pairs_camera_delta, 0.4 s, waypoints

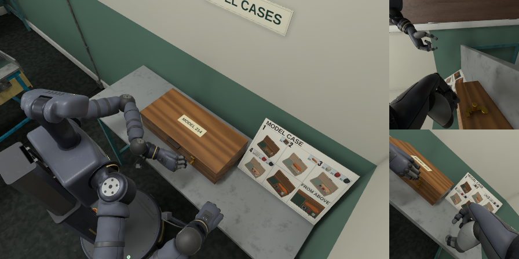R 47 319 906, 9 46 88, 56 -75 34, 17, tips 15 24 124, 15 69 125, 6 44 74, -10 41 66, -21 39 59. L -43 151 1113, 76 3 65, -52 -57 63, 0, tips 21 -43 80, 18 -43 123, 6 -44 74, -10 -40 67, -22 -39 60. Base. Camera 1122, 0 -59 -81

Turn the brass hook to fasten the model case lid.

R: position x=+0 y=-1 z=+0 rotation rx=+0.0 ry=+0.0 rz=+0.0 grip=-1 thumb thumb_x=+0 thumb_y=+0 thumb_z=+0 index index_x=+0 index_y=-1 index_z=+0 middle middle_x=+0 middle_y=+0 middle_z=+0 ring ring_x=+0 ring_y=+0 ring_z=+0 little little_x=+0 little_y=+0 little_z=+0 | L: position x=-49 y=-73 z=-24 thumb thumb_x=+0 thumb_y=+0 thumb_z=+0 index index_x=-1 index_y=-5 index_z=+2 middle middle_x=+0 middle_y=+1 middle_z=+0 ring ring_x=+0 ring_y=+0 ring_z=+0 little little_x=+0 little_y=+0 little_z=+1 | base forward=+0 left=+0 turn_left=+0.0
